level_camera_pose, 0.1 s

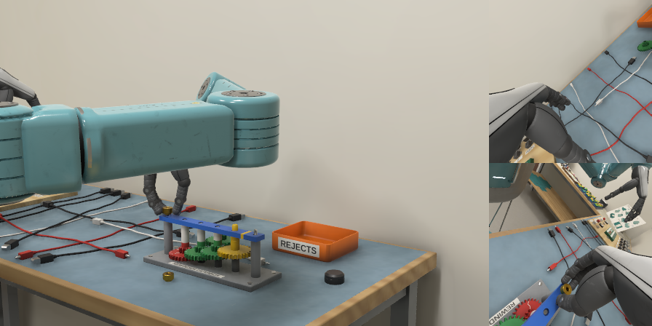R -138 279 1134, 2 100 0, -91 2 41, 17, tips 15 30 124, 23 62 126, 6 62 126. L -448 170 1287, 0 100 0, -62 0 -78, 96, tips 15 12 123, 21 -106 124, 4 -106 125. Base. Camera 375, 0 17 98, 100 1 0
R466570533502600500409502541017t500500500i500500500m500500500 L388542572500600500438500422096t500500500i500500500m500500500 B500500500

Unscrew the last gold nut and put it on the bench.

R466569534501600501436500577026t500498500i500504500m500507499
